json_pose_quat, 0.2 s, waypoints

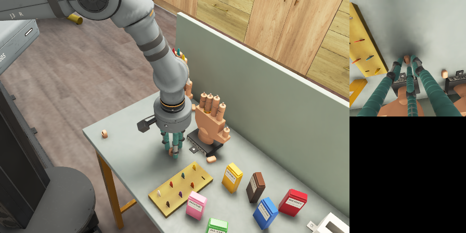R 594 -18 23, 6 6 -100, -97 24 -4, 30. Base. Camera 625 -529 682, -5 70 -71, 99 11 4
{"arm": {"position": [0.594, -0.018, 0.023], "rotation": [0.041, -0.616, 0.787, 0.006], "gripper": 0.030}, "base": [0.000, 0.000, 0.000]}

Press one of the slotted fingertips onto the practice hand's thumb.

{"arm": {"position": [0.594, -0.018, 0.024], "gripper": 0.008}}
